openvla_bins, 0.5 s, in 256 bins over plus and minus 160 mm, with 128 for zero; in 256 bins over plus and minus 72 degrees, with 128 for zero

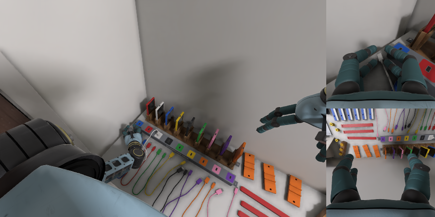R 320 71 387, 0 63 78, -82 -44 36, 112, tips 19 -66 131, 19 66 131, -19 66 131, -19 -66 131. L -174 115 862, -25 -46 85, 96 -20 17, 16, tips 19 16 131, 19 -16 131, -19 -16 131, -19 16 131. Base. Camera 772, 0 -63 -78

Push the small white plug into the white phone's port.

128 128 128 128 128 128 255 128 128 128 128 128 128 128 128 128 128 128 128 127 125 133 130 127 127 37 128 128 128 128 128 128 128 128 128 128 128 128 128 128 128
